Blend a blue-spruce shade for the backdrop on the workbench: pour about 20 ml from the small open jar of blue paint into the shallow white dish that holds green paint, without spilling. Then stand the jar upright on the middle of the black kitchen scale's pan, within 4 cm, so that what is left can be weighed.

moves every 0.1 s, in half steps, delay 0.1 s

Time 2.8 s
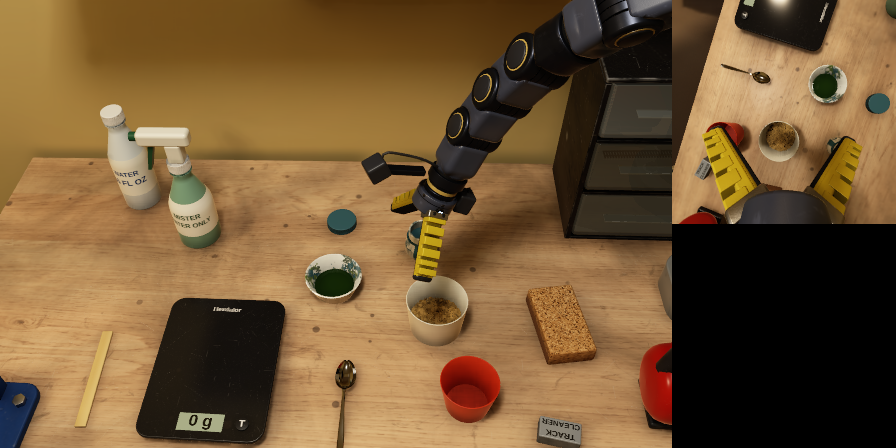C546 R513666397456588483488513599088e558583388

R513546536504544502500e496544474
R517540542507542503500e498542475
R518536545509542504500
R521530546509538504500
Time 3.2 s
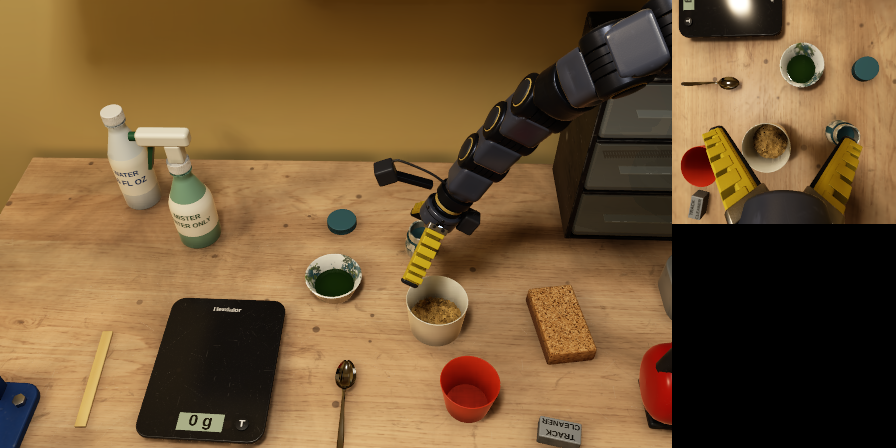C546 R515676404451587500520511597088e557592382

R524524550509536504500e502536481
R525518548511534505500e502530486
R522514545511530505500e502528486
R520510539511526505500e504526486
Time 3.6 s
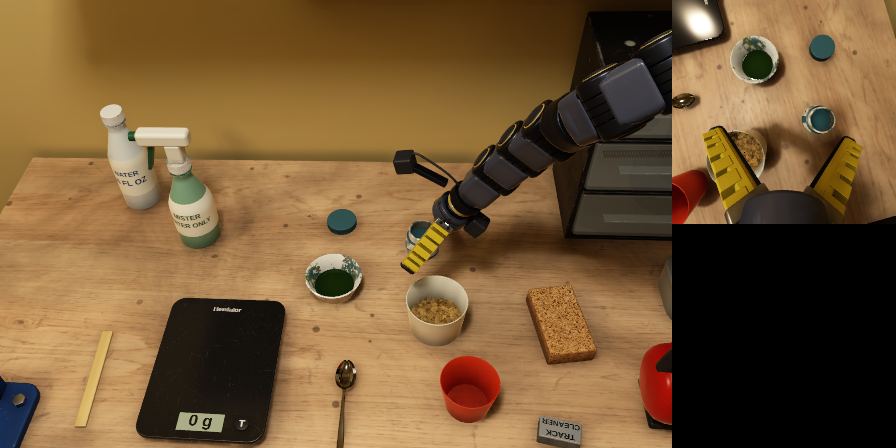C546 R520681415451585520546505589088e558600378

R520508535511522505500e504524486
R518504530509518504500
R516502524507514503500
R510500517506510502500
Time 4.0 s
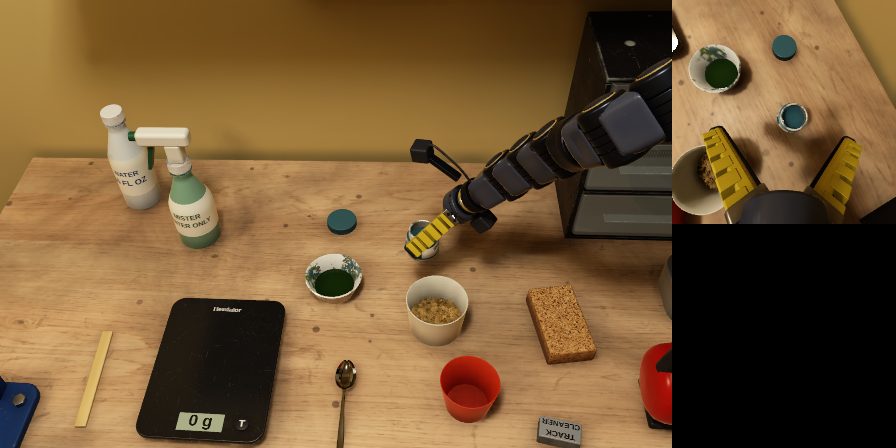C546 R524683423453581534560501580088e558606376

R506500511504508502500
hold
hold
R499504502
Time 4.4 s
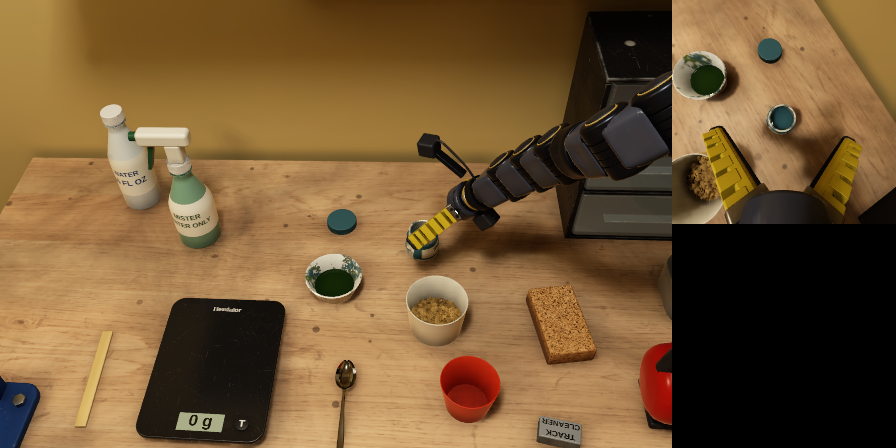C546 R526683425454580539565500576088e559608375

R498512504500500500496
R494524508e488518512
R491536511500500500493e482526521
R488546512e481536524
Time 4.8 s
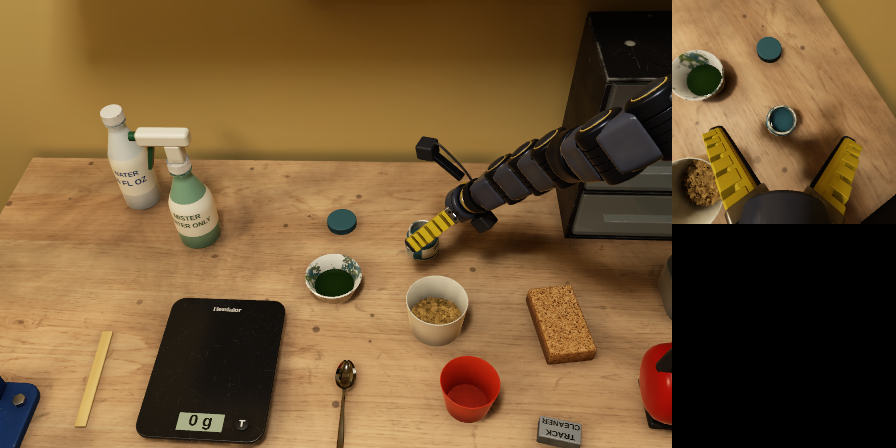C546 R525686426454580539565500576088e558610376

R485552513e480540526
R486548511498498499500e484538528
R491542511498500499494e489532526
R491526507e493520517
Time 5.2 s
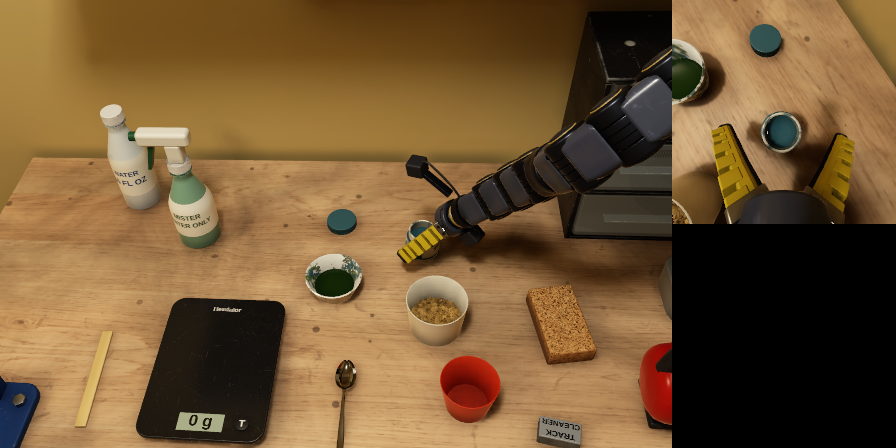C546 R522697429455580539565500576082e554618381

R497514503e495510511
R499506502
hold
hold
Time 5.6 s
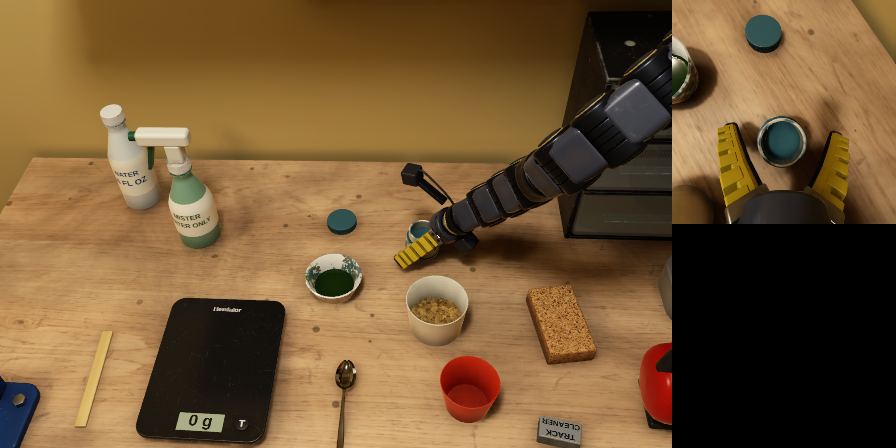C546 R521700430454580539565500576077e552621384

R500500500500498500460
R500502500500498500460
R502502501500500500460
R502502501500502500467
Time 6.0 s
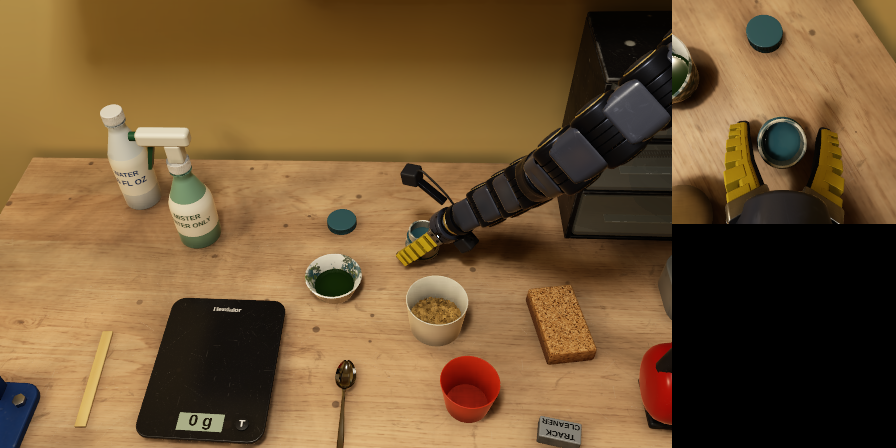C546 R521701430454580539564500577053e552621384

hold
R500502500
hold
hold
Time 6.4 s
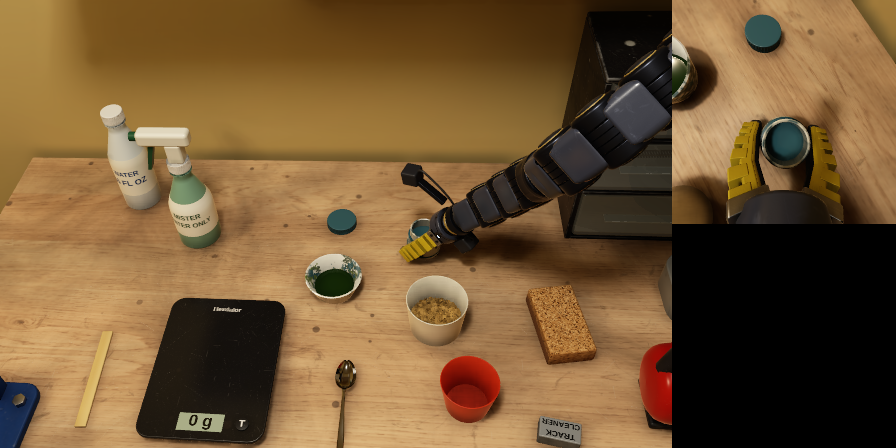C546 R521701430454580539565500576048e553621384

R500494500e491488507
R498484499
R496468498
R490454493500498500500
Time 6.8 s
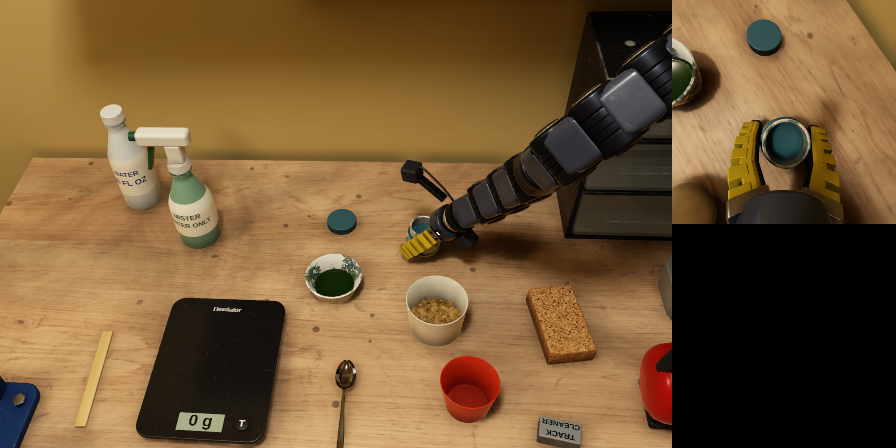C546 R521698430454580539565500576047e551619385

R470448483500496500500
R454450471500494500500
R438470462499494497500
R430488456496494494500
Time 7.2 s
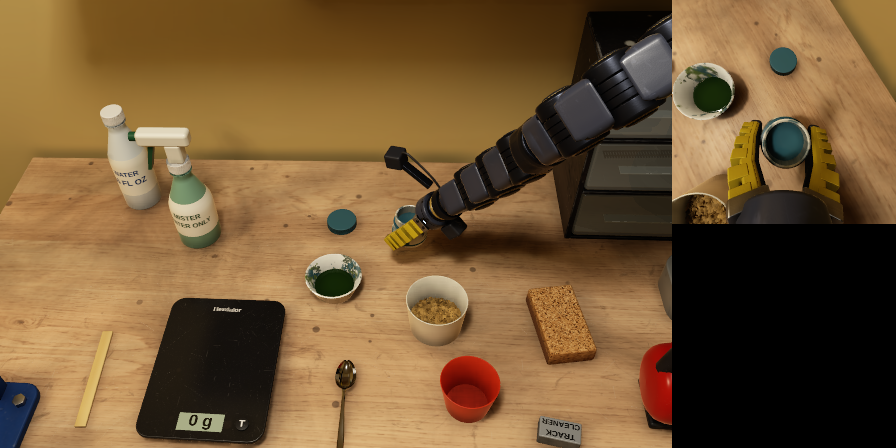C546 R513688426453580538563500578047e551608384

R429498454490492489500
R431500457484492482500
R438502462482494477500
R446502468482494477500
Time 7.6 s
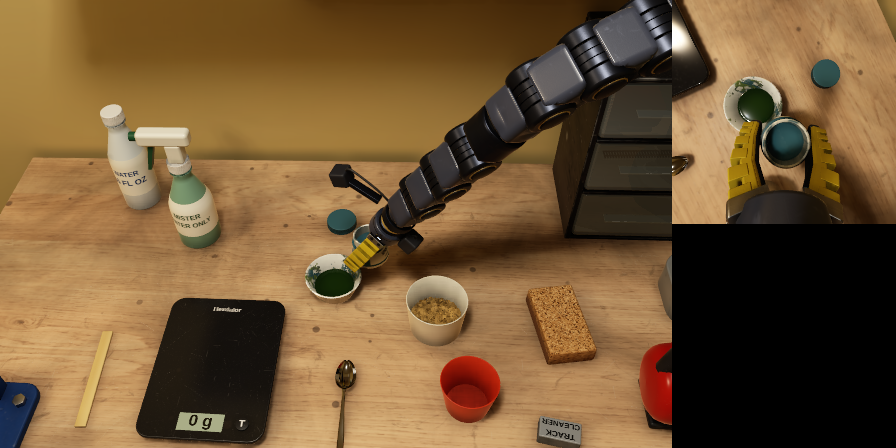C546 R498687416461588528558500581047e544604389

R458500477485496480500
R470500483487496484500
R481498488492498488500
R488500493494500493500
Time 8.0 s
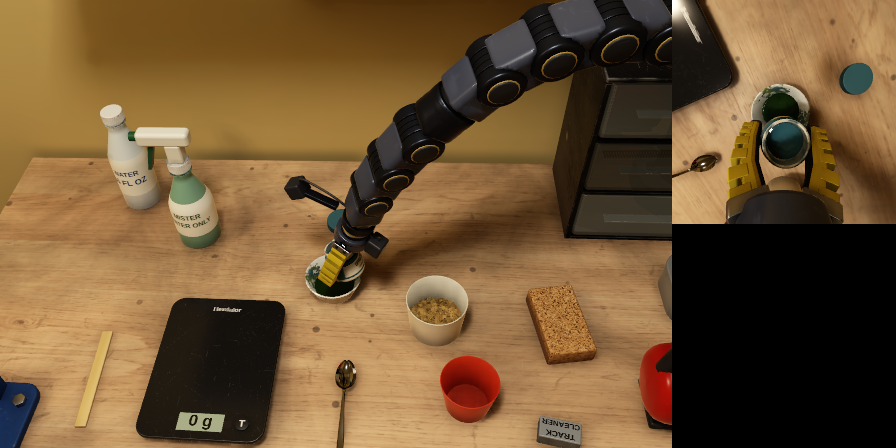C546 R490687411473595518556500583047e534603398

R495502496497500497500
hold
hold
hold
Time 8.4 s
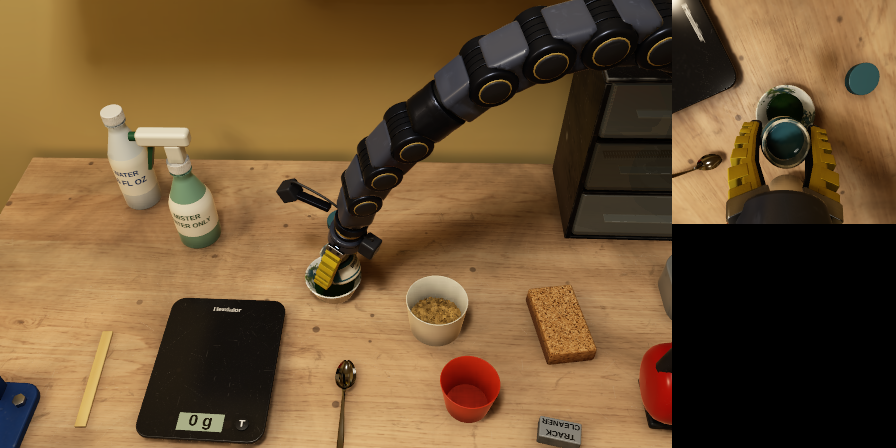C546 R489688411476596516556500583047e533604399

hold
hold
hold
hold
